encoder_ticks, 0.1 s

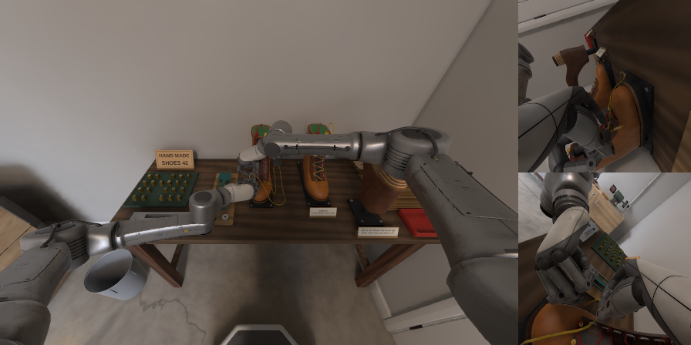R joints 79 37 -80 94 88 -42 -20, 674 43 122, 18 1 -98, 3 100 1, 0, tips 18 44 123, 19 56 125, 7 48 67, -12 47 60. L joints 41 48 -72 112 -27 -28 8, 638 46 111, 95 -8 -31, 8 100 0, 5, tips 17 -36 122, 18 -66 124, 7 -47 80, -11 -43 71. Torso joints 671. Base. Head 0 42. Camera 140 1 616, 74 0 -67, 0 -100 0
2951,2470,1138,3120,3045,1575,1819,0,18,44,123,19,56,125,7,48,67,-12,47,60,2512,2590,1232,3320,1739,1725,2136,5,17,-36,122,18,-66,124,7,-47,80,-11,-43,71,671,0,0,2048,2048,2525

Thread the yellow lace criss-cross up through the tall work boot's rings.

2951,2470,1138,3120,3045,1575,1819,0,19,52,120,20,48,121,7,49,68,-11,47,60,2471,2555,1282,3268,1679,1773,2142,5,17,-36,122,18,-67,124,7,-47,80,-11,-43,71,671,0,0,2048,2048,2525
